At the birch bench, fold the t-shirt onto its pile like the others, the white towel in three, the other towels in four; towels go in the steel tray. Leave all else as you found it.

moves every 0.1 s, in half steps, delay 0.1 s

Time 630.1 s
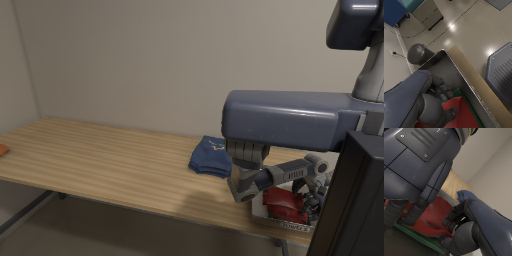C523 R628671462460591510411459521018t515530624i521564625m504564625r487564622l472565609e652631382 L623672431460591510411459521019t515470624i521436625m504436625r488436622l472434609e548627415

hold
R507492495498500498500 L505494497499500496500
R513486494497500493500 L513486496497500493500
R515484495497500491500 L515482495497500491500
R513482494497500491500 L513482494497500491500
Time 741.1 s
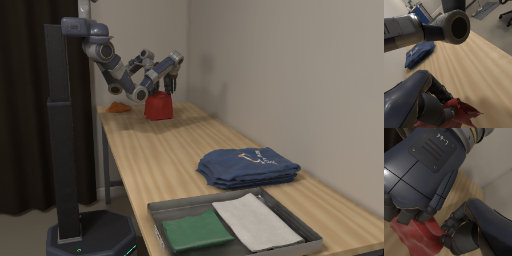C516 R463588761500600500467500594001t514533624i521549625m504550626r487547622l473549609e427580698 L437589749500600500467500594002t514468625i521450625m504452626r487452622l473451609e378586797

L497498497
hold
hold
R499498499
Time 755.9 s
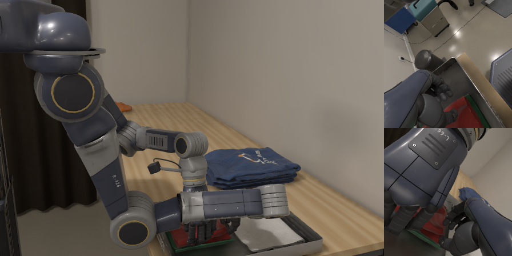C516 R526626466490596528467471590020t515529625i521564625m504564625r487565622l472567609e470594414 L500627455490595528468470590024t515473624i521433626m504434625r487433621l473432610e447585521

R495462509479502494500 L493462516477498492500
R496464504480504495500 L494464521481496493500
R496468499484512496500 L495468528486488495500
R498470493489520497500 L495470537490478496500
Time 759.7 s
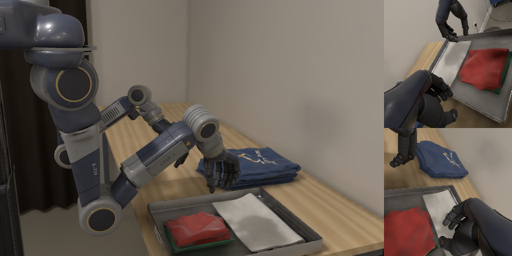C516 R515602478500600501554499584020t515529625i521564625m504564625r487565622l472567609e446598434 L482602519500600500405500531024t515473624i521433626m504434625r487433621l473432610e398599530

B498549500
B497552500
B497555501
B497558501
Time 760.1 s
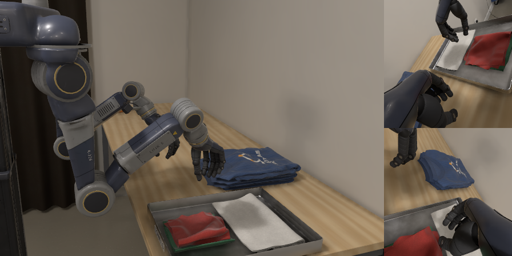C516 R506602499500600501554499584020t515529625i521564625m504564625r487565622l472567609e437598455 L473602540500600500405500531024t515473624i521433626m504434625r487433621l473432610e389599551

B497561500
B496563500
B496565500
B496567500
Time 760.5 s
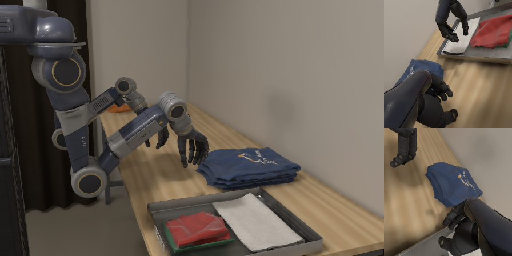C516 R495602524500600501554499584020t515529625i521564625m504564625r487565622l472567609e426598481 L462602566500600500405500531024t515473624i521433626m504434625r487433621l473432610e377599576

B497568500
B497570500
B496571500
B496572500
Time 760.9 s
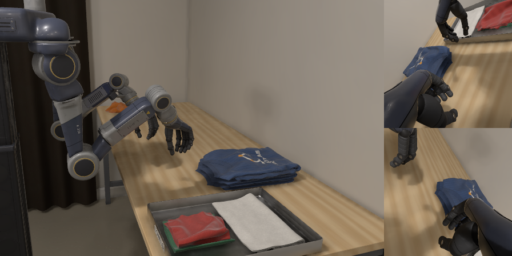C516 R483602552500600501554499584020t515529625i521564625m504564625r487565622l472567609e414598509 L449602594500600500405500531024t515473624i521433626m504434625r487433621l473432610e365599604

B496572500
B496572500
B496572501
B496571501
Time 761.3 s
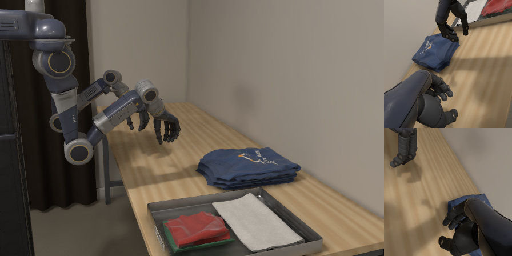C516 R470602582500600501554499584020t515529625i521564625m504564625r487565622l472567609e401598538 L436602623500600500405500530024t515473624i521433626m504434625r487433621l473432610e352599633

B496570500
B497570500
B497569500
B497566500
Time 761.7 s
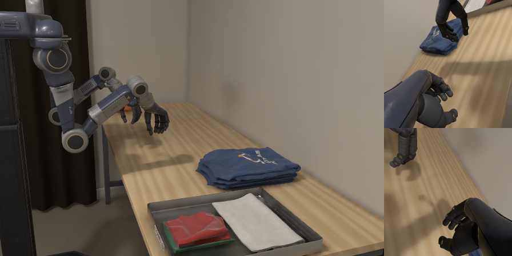C516 R457602610500600501554499584020t515529625i521564625m504564625r487565622l472567609e389598566 L424602652500600500405500530024t515473624i521433626m504434625r487433621l473432610e340599661

B496564500
B496562500
B497560500
B497558500
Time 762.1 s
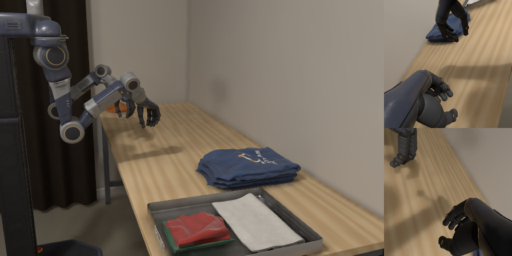C516 R446602635501600500554499584020t515529625i521564625m504564625r487565622l472567609e377598591 L412602677500600500405500530024t515473624i521433626m504434625r487433621l473432610e329599687

B497555500
B497551500
B498547500
R498500496500500500500 B498544500
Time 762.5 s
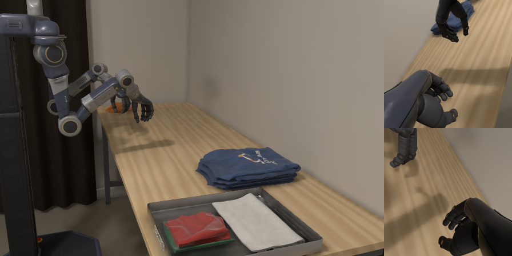C516 R437602657500600500554499584020t515529625i521564625m504564625r487565622l472567609e368598612 L403602698500600500405500530024t515473624i521433626m504434625r487433621l473432610e319599708

B498540500
B498536500
B498533500
B498529500
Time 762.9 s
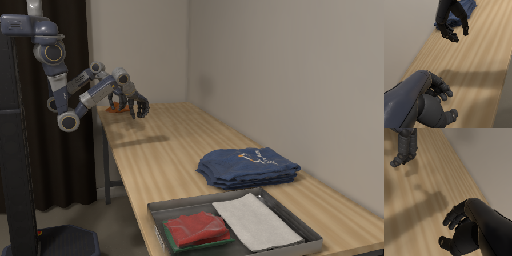C516 R430602671500600500554500584020t515529625i521564625m504564625r487565622l472567609e362598627 L397602713500600500405500530024t515473624i521433626m504434625r487433621l473432610e313599723

B499524500
B499519501
B499514500
B499510500
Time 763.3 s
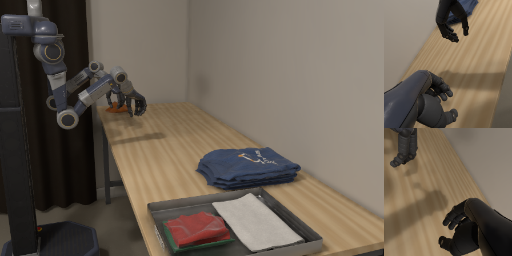C516 R426602680500600500554500584020t515529625i521564625m504564625r487565622l472567609e358598635 L393602721500600500405500530024t515473624i521433626m504434625r487433621l473432610e309599731

B500506500
B501503501
B501506502
B502515505
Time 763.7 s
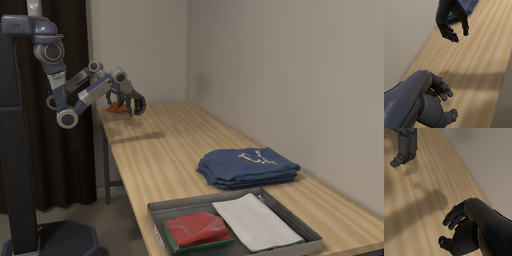C516 R426602682500600500554499584020t515529625i521564625m504564625r487565622l472567609e357598638 L392602723500600500405500530024t515473624i521433626m504434625r487433621l473432610e308599733

B504524508
B506532512
B506540515
B507547517
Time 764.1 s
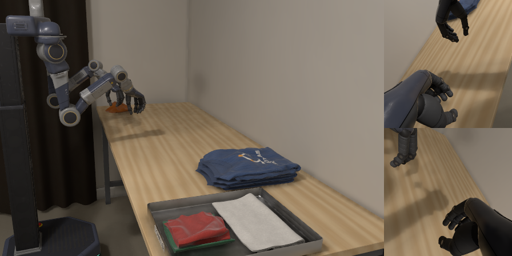C516 R423603699500600500551499586020t515529625i521564625m504564625r487565622l472567609e356598653 L388602739500600500404500527024t515473624i521433626m504434625r487433621l473432610e303599746

B508552518
B509557520
B509561522
B509564523
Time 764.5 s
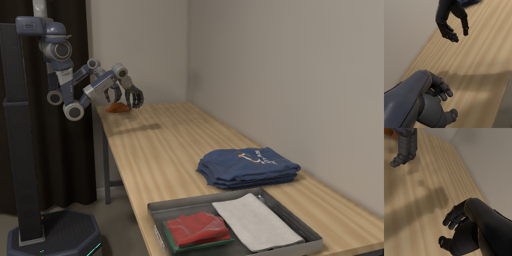C516 R415602730500600501545499589020t515529625i521564625m504564625r487565622l472567609e351598680 L378602768500600500402500521024t515473624i521433626m504434625r487433621l473432610e293599770

B510566524
B510567524
B510567524
B510566524
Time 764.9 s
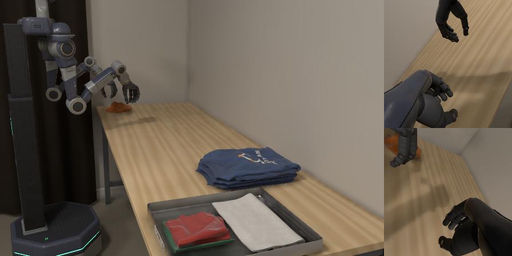C516 R403602767500600500539500592020t515529625i521564625m504564625r487565622l472567609e343598712 L363602802500600500401500514024t515473624i521433626m504434625r487433621l473432610e279599797

B509564523
B509560521
B508555520
B508550518
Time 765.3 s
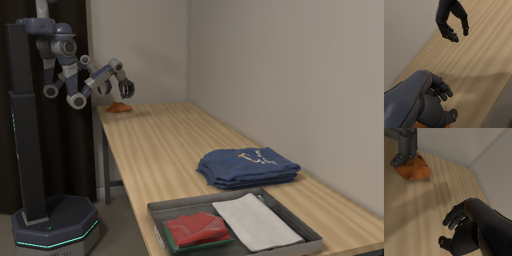C516 R390602800500600500532500595020t515529625i521564625m504564625r487565622l472567609e334598740 L348602832500600500400500507024t515473624i521433626m504434625r487433621l473432610e264599821

B507544516
B506537513
B504529511
B503521508
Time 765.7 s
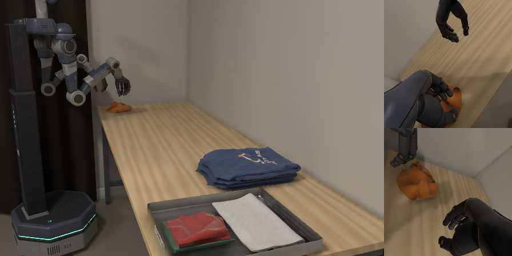C516 R381602820500600500528500596020t515529625i521564625m504564625r487565622l472567609e327598758 L337603850500600500400500503024t515473624i521433626m504434625r487433621l473432610e254599836

B502513505
hold
hold
R500500500500502500500r500501500l500501500 L498498496t500501501i500499500m500499501r500499500l500498500 B500500500
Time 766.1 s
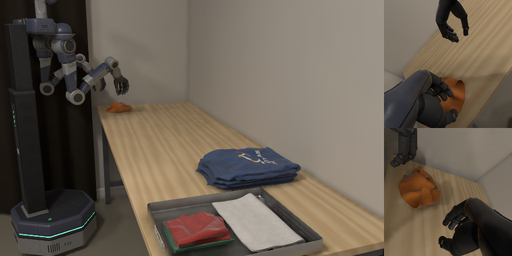C516 R379602823500600500528500596020t515529625i521564625m504564625r487565622l472567609e326598761 L335602853500600500400500502024t515473624i521433626m504434625r487433621l473432610e252599838

R498508523500514500500t500494500i500506501m500506500r500506500l500506500 L486496503500496500500t500508501i500492500m500492501r500492500l500492500
R493514548500526500500 L471492514500492497500t500508500m500492500
R492518558500532500500i500505500 L464492515500490497500
R493518557501534499500 L465490511500488497500
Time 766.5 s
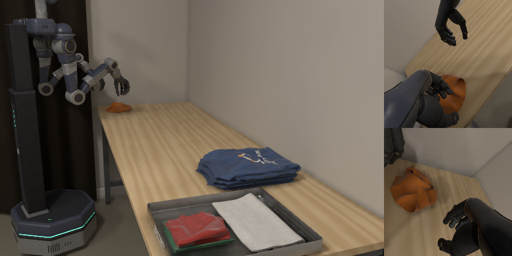C516 R378605831500600500543500590031t515524625i521570626m504570625r487570622l472572609e325598762 L330601855502600500400502497039t515480624i521426626m504426625r487425621l473424610e251599831

R496518554501534499500 L468490511501490499500
R496518554500532500500 L468492511501490499500
R494520555500532500500 L469492509501490499500
R493520554501532499500 L469492509500490500500
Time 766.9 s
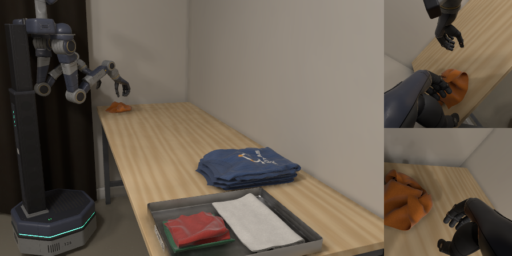C516 R377610844500600500564501577032t515523625i521570625m504570625r487570622l472573609e325597767 L324599857503600501401503489040t515481624i521425626m504426625r487425621l473424610e251598820

R490522551501526499500 L472492509500490500500
R489524550501520499500 L473494508500492497500
R489524547501518499500 L476494508500492497500
R487526546501516499500 L479494505501492499500
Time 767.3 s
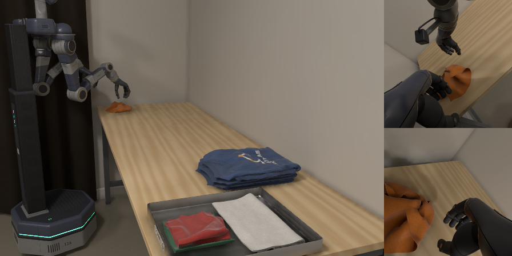C516 R375615855500600500577500564032t515523625i521570625m504570626r487570622l472573609e325595772 L318598860505600501402505482040t515481624i521425626m504426625r487425621l473424610e251597814

R486526547500516500500 L479492505501492499500
R487526546500516500500 L479494505501492499500
R487528543501516499500 L482494505501492499500
R490528537501514499500 L483496503500492497500
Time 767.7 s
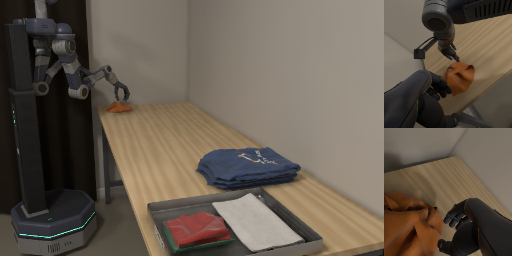C516 R372622865501600500584500555032t515523625i521570625m504570625r487570622l472573609e325592779 L314597861506600502403506476040t515481624i521425626m504426625r487425621l473424610e252595808

R491526527503510500500 L487496502
R493526519503508500500
R495526511500506500500 L497498500
R496524507
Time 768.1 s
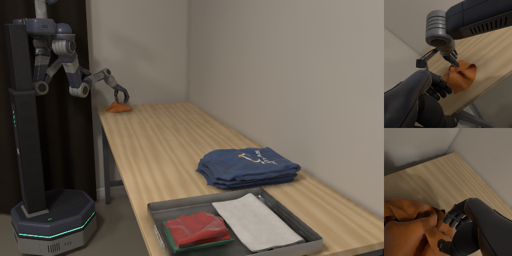C516 R371628870500600500587499549032t515523625i521570625m504570626r487570622l472573609e325591783 L312596862507600502404507474040t515481624i521425626m504426625r487425621l473424610e252595806

R497520503
R499518499
R499518499
R499518499
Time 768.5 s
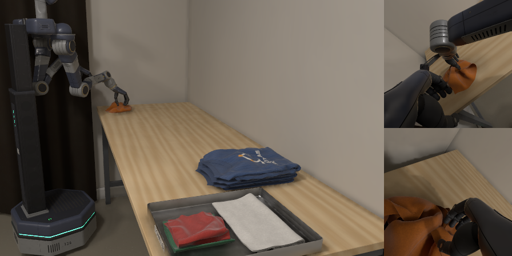C516 R371632871501600500587499549032t515523625i521570625m504570625r487570622l472573609e325591783 L312596862507600502404507474040t515481624i521425626m504426625r487425621l473424610e252595807

hold
R500502497
hold
hold
R497506497500502500500
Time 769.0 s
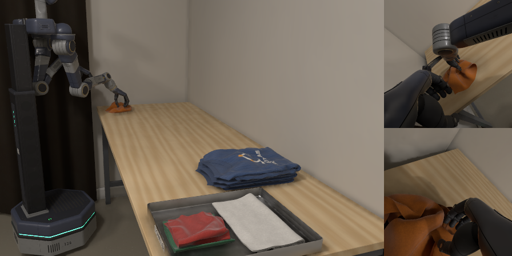C516 R371634871501600500587499549032t515523625i521570625m504570625r487570622l472573609e325591782 L312596862507600502404507474040t515481624i521425626m504426625r487425621l473424610e252595807

R497512497
R499508499
R499502499
hold
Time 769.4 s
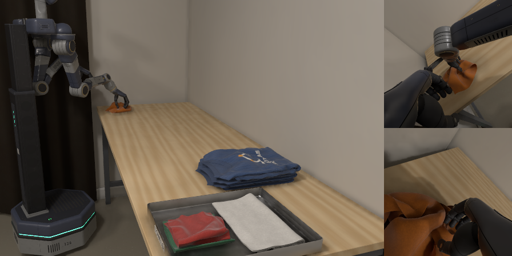C516 R370636871501600500588499548032t515523625i521570625m504570625r487570622l472573609e325591782 L312596862507600502404507474040t515481624i521425626m504426625r487425621l473424610e252595807

hold
Rt500506500i500496500m500495500r500494500l500495500
hold
Rt500506500i500496500m500494500r500494500l500495500
Rt500505500i500496500m500494500r500494500l501495500
Rt500505500i500496500m500494500r500494500l501495500
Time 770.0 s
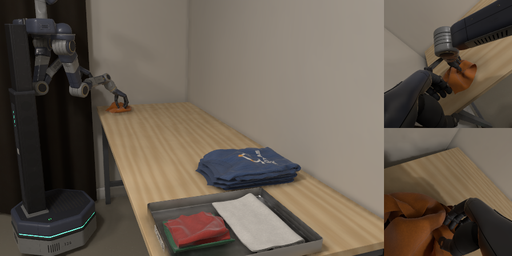C516 R370636871501600500588499548021t515529625i521566625m504565626r487564622l472567609e325591782 L312596862507600502404507474040t515481624i521425626m504426625r487425621l473424610e252595807

Rt500505500i500496500m500494500r500494500l500495500
Rt500505500i500495500m500494500r500494500l500495500
Rt500505500i500495500m500494500r500494500l500495500
Rt500505500i500495500m500494500r500494499l500495500
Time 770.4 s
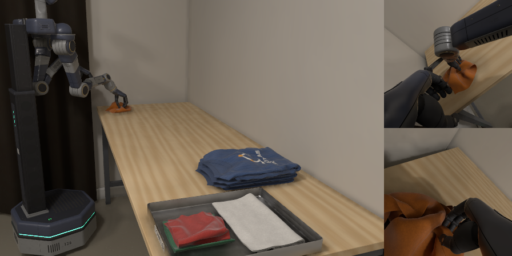C516 R370636871501600500588499548009t515535625i521561625m504557626r487557622l472561609e325591782 L312596862507600502404507474040t515481624i521425626m504426625r487425621l473424610e252595807

Rt500506500i500495500m500494500r500494499l500495500
Rt500506500i500494500m500494500r500494500l500495500
Rt500508499i500494500m500493499r500495500l500495500
Rt500509499i500493500l500495500
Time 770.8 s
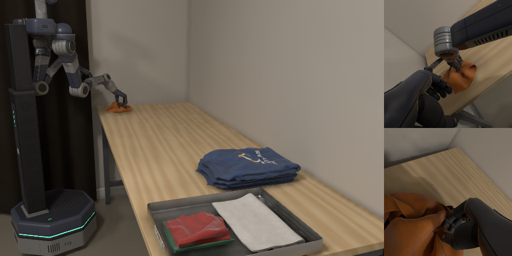C516 R370636871501600500588499548002t515537626i521557626m504552627r487549622l472555609e325591782 L312596862507600502404507474040t515481624i521425626m504426625r487425621l473424610e252595807

Rt501504498i500492498l500495500
Rt501506498
Rt501512496m501494497
Rt502517495i499493498m501493497
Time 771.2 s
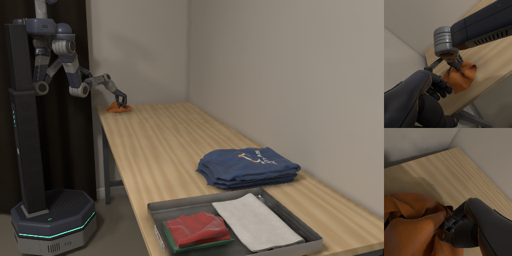C516 R370636871501600500588499548001t514536626i522553626m503551627r487547622l472549609e325591782 L312596862507600502404507474040t515481624i521425626m504426625r487425621l473424610e252595807

Rt502519494i498492497
R497498497
hold
R497500497
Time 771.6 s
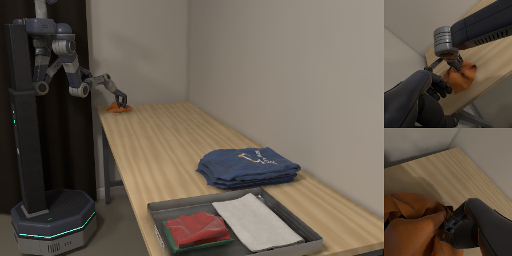C516 R370636871501600500588499548000t514537626i521553626m503551627r487547621l472549609e325591782 L312596862507600502404507474040t515481624i521425626m504426625r487425621l473424610e252595807

R497500497
R496498496
hold
R497500497
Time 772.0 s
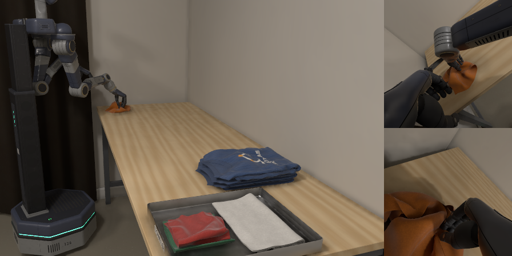C516 R370636871501600500588499548000t514537626i521553626m503551627r487547621l472549609e324591782 L312596862507600502404507474040t515481624i521425626m504426625r487425621l473424610e252595807

R497500497
hold
hold
hold
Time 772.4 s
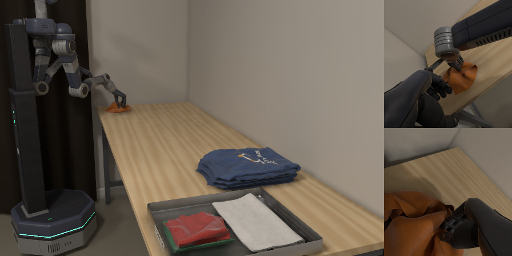C516 R369636871501600500588499548000t514537626i521553626m503551627r487547621l472549609e324591781 L312596862507600502404507474040t515481624i521425626m504426625r487425621l473424610e252595807

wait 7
R500488494
R498478490501500499500
R498474487
R500474486 L496500499
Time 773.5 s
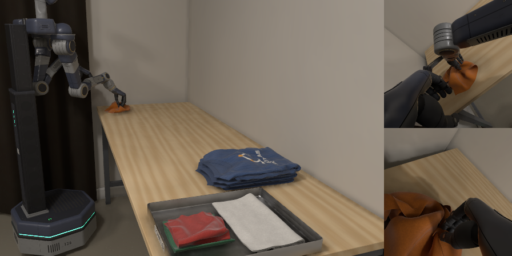C516 R369632869501600501588498548000t514537626i521553626m503551627r487547622l472549609e324592780 L312596862507600502404507474040t515481624i521425626m504426625r487425621l473424610e252595807

R502472480
R505470474501498499500 L499498499
R506468467
R507466463500498497500
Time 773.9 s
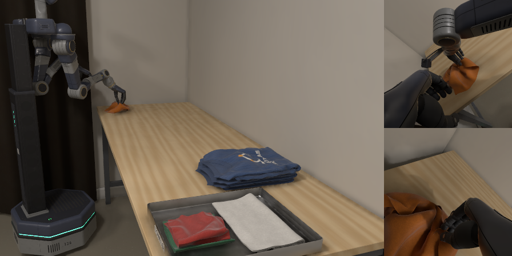C516 R371626864502600502587497549000t514537626i521553626m503551627r487547622l472549609e324594777 L312596862507600502404507474040t515481624i521425626m504426625r487425621l473424610e252595807

R507466463501496496500
R507468463 L500502500
R507474460500498497500 L503504503
R509480456500498497500 L510508507
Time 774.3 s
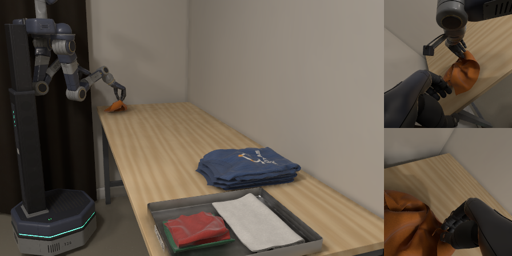C516 R373619856504600502586495551000t514537626i521553626m503551627r487547622l472549609e323596771 L312597862507600502404507474040t515481624i521425626m504426625r487425621l473424610e252595807

R510486454501498499500 L516514512500500503500
R511492453501498499500 L520518516
R511498450501498499500 L523520519
R511500450501498499500 L523522522500500500500
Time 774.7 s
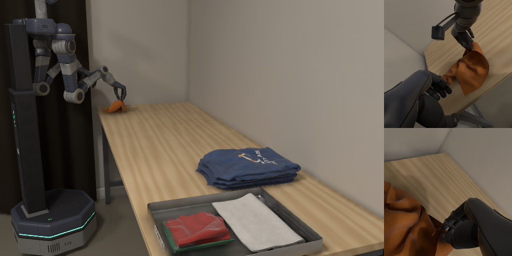C516 R375617846506600504585493552000t514537626i521553626m503551627r487547622l472549609e322598763 L317601866505600502403505474040t515481624i521425626m504426625r487425621l473424610e252597813

R509500450500498497500 L523522522500500503500
R510498449500498497500 L525522521
R511500450501498499500 L525522521
R510500454501498499500 L523520519500500500500
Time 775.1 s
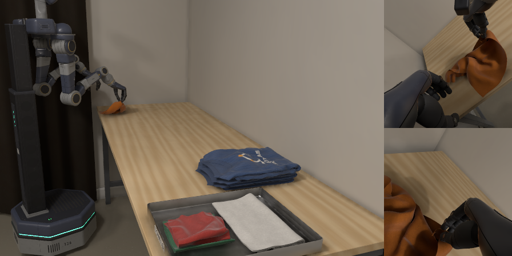C516 R378617835507600505584491553000t514537626i521553626m503551627r487547621l472549609e320599754 L322606871504600501403504474040t515481624i521425626m504426625r487425621l473424610e251598820

R503500470 L513512512
R500498489
R499498499m501493496 L499498499
hold
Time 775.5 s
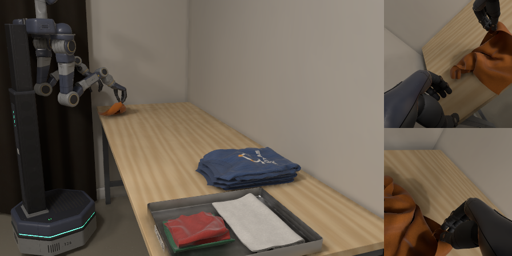C516 R379617832508600505584491554000t514537626i521553626m503551627r487547621l472549609e319599751 L324607873503600501403504474040t515481624i521425626m504426625r487425621l473424610e251599823

hold
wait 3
R510498498 L511508486
R521498498 L525516471499500501500
R527500498 L530518465
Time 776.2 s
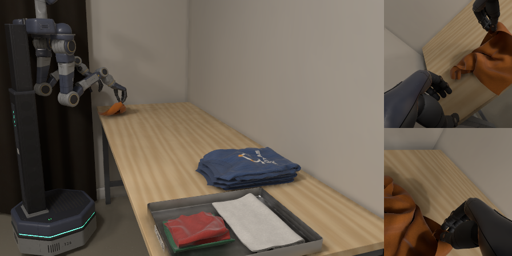C516 R380617832508600505584491554000t514537626i521553626m503551627r487547621l472549609e319599752 L326609871503600501403503475040t515481624i521425626m504426625r487425621l473424610e251599822

R528500496 L530518468
R527500498 L529520470
R524498498 L527520468500500500500
R521498498 L526518470499500501500
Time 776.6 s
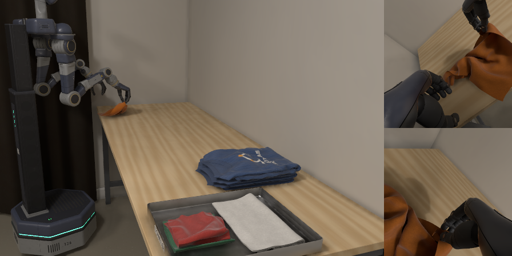C516 R387618832507600505584491554000t514537626i521553626m503551627r487547621l472549609e320599755 L333613864502600500403502474040t515481624i521425626m504426625r487425621l473424610e250598821

R518498498 L526518472
R516498498 L528520477
R510500498 L525522480
R508500497500498500500 L522522480
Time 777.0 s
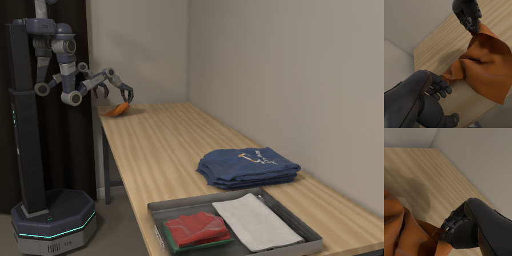C516 R391617831507600505584491554000t514537626i521553626m503551627r487547621l472549609e321599757 L339618859502600500403501474040t515481624i521425626m504426625r487425621l473424610e249599824

R508498497 L522522480
R510498498 L525522480
R510498498 L524518481
L512510487
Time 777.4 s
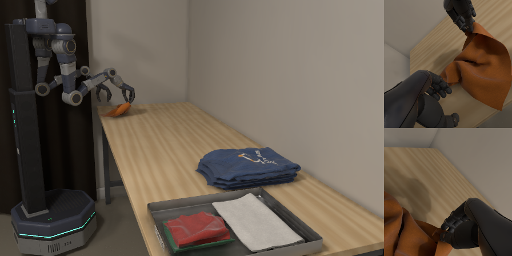C516 R393617831507600505584491554000t514537626i521553626m503551627r487547621l472549609e322599758 L345623855501600500403501475040t515481624i521425626m504426625r487425621l473424610e250599828

hold
L499500499500500500500
hold
R499500499
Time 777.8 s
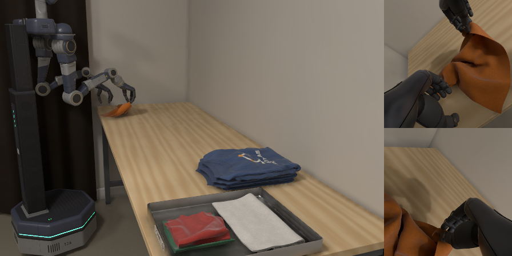C516 R393617831507600505584491554000t514537626i521553626m503551627r487547621l472549609e322599758 L346624854501600500403501474040t515481624i521425626m504426625r487425621l473424610e250599828

L498500496
L504508479500498500500
L510516460
L513520454501498501500
